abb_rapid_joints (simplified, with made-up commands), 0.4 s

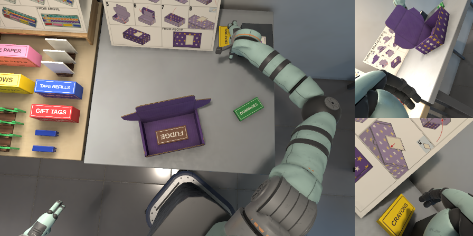R joints -2 67 0 83 57 -67 73, 390 -648 870, -1 1 -100, 63 -78 -1, 81, tips 13 -26 94, 18 101 96, 3 103 98. L joints 21 45 -19 104 104 -76 -36, 439 189 905, 18 -17 -97, -17 97 -20, 30, tips 13 -18 104, 18 -61 105, 4 -60 105. Torso joints 304. Base. Camera 243 -171 1745, 12 -14 -98, -76 -65 0
T_ROB_R: MoveAbsJ [-2.0,67.1,-0.2,82.6,57.0,-66.8,73.0], v10, fine, tool0;
T_ROB_R: g_MoveTo 80.6;
T_ROB_R: Set_thumb [12.5,-25.5,94.3];
T_ROB_R: Set_index [17.5,101.4,96.3];
T_ROB_R: Set_middle [3.5,102.6,97.6];
T_ROB_L: MoveAbsJ [20.7,45.3,-19.2,104.0,104.3,-75.9,-35.6], v10, fine, tool0;
T_ROB_L: g_MoveTo 29.8;
T_ROB_L: Set_thumb [13.0,-18.2,104.1];
T_ROB_L: Set_index [17.8,-60.8,105.3];
T_ROB_L: Set_middle [3.5,-60.4,105.0];
Set_torso [304.1];
Set_base [0.0,0.0,0.0];

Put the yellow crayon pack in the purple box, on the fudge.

T_ROB_R: MoveAbsJ [14.2,61.7,-6.8,57.0,55.8,-55.7,55.2], v300, fine, tool0;
T_ROB_R: Set_thumb [12.6,-20.9,97.0];
T_ROB_R: Set_index [17.5,98.7,98.0];
T_ROB_R: Set_middle [3.5,99.8,98.4];
T_ROB_L: MoveAbsJ [20.6,45.4,-19.1,104.0,104.3,-75.9,-35.6], v10, fine, tool0;
T_ROB_L: g_MoveTo 29.3;
T_ROB_L: Set_thumb [13.2,-18.7,104.4];
T_ROB_L: Set_middle [3.6,-60.3,104.9];
